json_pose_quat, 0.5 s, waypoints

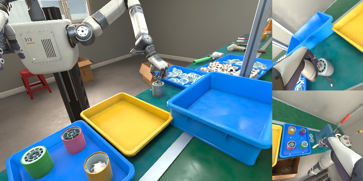R 513 75 311, 0 0 -100, 100 0 0, 96, tips 15 -12 123, 21 106 124, 4 106 125, -13 107 122, -28 104 102. L 307 586 76, 2 1 -100, -81 -59 -2, 0, tips 21 -44 80, 19 -40 121, 6 -44 74, -10 -40 66, -22 -39 60. Base. Camera 983 382 398, -88 10 -46, 15 99 -8
{"right": {"position": [0.513, 0.075, 0.311], "rotation": [0.001, -0.707, -0.707, -0.002], "gripper": 0.096, "thumb": [0.015, -0.012, 0.123], "index": [0.021, 0.106, 0.124], "middle": [0.004, 0.106, 0.125], "ring": [-0.013, 0.107, 0.122], "little": [-0.028, 0.104, 0.102]}, "left": {"position": [0.307, 0.586, 0.076], "rotation": [0.011, -0.892, 0.453, -0.006], "gripper": 0.000, "thumb": [0.021, -0.044, 0.080], "index": [0.019, -0.040, 0.121], "middle": [0.006, -0.044, 0.074], "ring": [-0.010, -0.040, 0.066], "little": [-0.022, -0.039, 0.060]}, "base": [0.000, 0.000, 0.000]}

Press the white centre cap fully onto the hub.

{"right": {"position": [0.515, 0.078, 0.310], "rotation": [0.000, -0.707, -0.707, 0.000]}, "left": {"position": [0.303, 0.584, 0.049], "rotation": [0.001, -0.891, 0.453, 0.000], "thumb": [0.021, -0.045, 0.080], "index": [0.016, -0.052, 0.126], "middle": [0.007, -0.044, 0.074]}}
